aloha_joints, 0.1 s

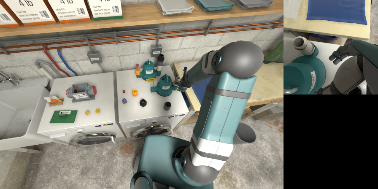R joints -5 34 119 6 101, 576 72 173, 35 62 -70, 13 -78 -62, 78, tips 15 1 124, 21 93 125, 4 93 125. Torso joints 792. Base. Head 15 58. Camera 7 191 879, 51 14 -85, 26 -97 0
[-0.080, 0.600, 2.069, 0.108, 1.770, 0.81, 0.015, 0.001, 0.124, 0.021, 0.093, 0.125, 0.004, 0.093, 0.125, 0.792, 0.000, 0.000, 0.000, 0.262, 1.012]

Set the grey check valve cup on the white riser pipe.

[-0.085, 0.569, 2.236, -0.153, 1.349, 0.81, 0.015, 0.001, 0.124, 0.021, 0.093, 0.125, 0.004, 0.093, 0.125, 0.792, 0.000, 0.000, 0.000, 0.260, 1.010]
